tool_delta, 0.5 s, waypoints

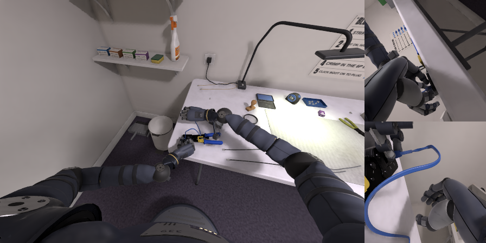R 31 520 485, -32 70 64, -95 -28 -16, 30, tips 15 24 124, 21 69 125, 4 69 125, -12 70 122, -28 72 109. L 21 543 354, 1 17 98, -100 -3 1, 9, tips 16 -28 125, 16 -59 125, 6 -45 66, -10 -42 59, -22 -41 53. Base. Head 9 49. Camera 1314, 0 75 66, 100 0 0

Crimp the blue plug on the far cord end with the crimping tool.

R500501501t500500500i500499500m500500500l500500500 L500500493500500500501t499499499i500496500m500501507r500500505l501502506 B500500500 E500500
